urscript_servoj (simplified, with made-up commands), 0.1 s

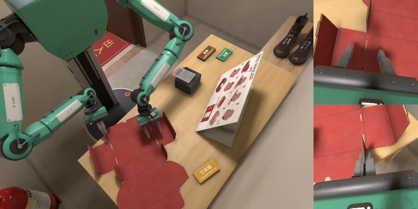R joints 55 36 -122 126 -3 -102 130, 383 -192 47, 69 -24 -69, -33 -94 0, 2. L joints 61 21 -99 96 25 -63 76, 582 -14 56, 53 -18 -83, -32 -95 0, 56. Torso joints 760. Base. Camera 918 -222 994, -41 31 -86, 69 71 -8
right: servoj([0.9632, 0.6340, -2.1306, 2.1958, -0.0570, -1.7766, 2.2648])
right: rq_move(250)
left: servoj([1.0620, 0.3625, -1.7290, 1.6813, 0.4388, -1.0948, 1.3206])
left: rq_move(125)
set_torso([0.760])
set_base([0.000, 0.000, 0.0000])

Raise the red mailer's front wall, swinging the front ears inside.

right: servoj([0.9836, 0.6638, -2.1031, 2.2123, 0.0082, -1.7161, 2.2428])
right: rq_move(255)
left: servoj([1.0616, 0.3627, -1.7294, 1.6813, 0.4379, -1.0951, 1.3211])
set_base([0.000, 0.000, 0.0002])
